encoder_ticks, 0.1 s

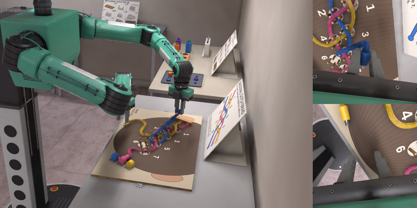R joints 72 7 -103 107 -111 82 32, 385 79 82, 0 -1 -100, 95 -31 0, 38. L joints 83 21 -96 79 85 -81 -56, 661 79 164, 0 0 -100, 91 -42 0, 17. Torso joints 733. Base. Camera 783 -1389 882, -14 89 -42, 98 18 5
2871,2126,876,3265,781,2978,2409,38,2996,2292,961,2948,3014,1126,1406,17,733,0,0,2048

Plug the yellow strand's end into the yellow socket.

2854,2037,878,3175,777,2980,2410,38,2996,2292,962,2946,3016,1126,1400,0,733,0,0,2048
